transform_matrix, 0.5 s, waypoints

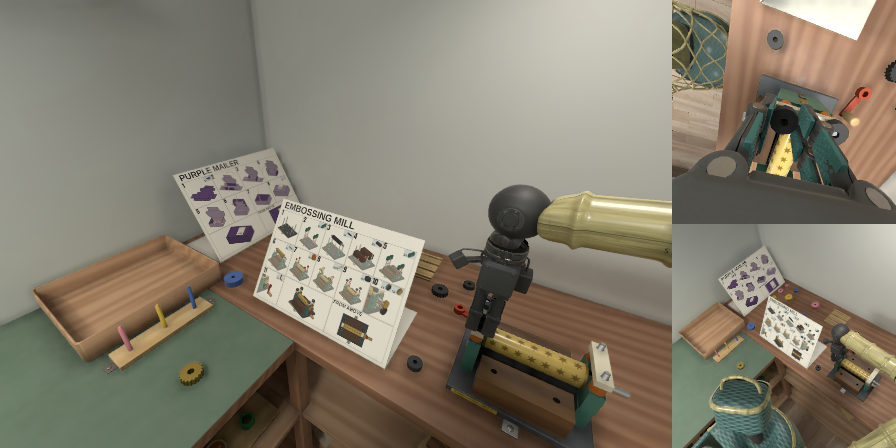R 632 36 166, -1 1 -100, 100 0 -1, 31. Base. Camera 125 51 597, 74 48 -47, 55 -84 0
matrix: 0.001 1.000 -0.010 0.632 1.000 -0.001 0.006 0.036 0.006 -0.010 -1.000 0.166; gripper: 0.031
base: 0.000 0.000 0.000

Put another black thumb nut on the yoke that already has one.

matrix: 0.010 1.000 -0.006 0.630 1.000 -0.010 -0.001 0.039 -0.001 -0.006 -1.000 0.164; gripper: 0.022
base: 0.000 0.000 -0.001
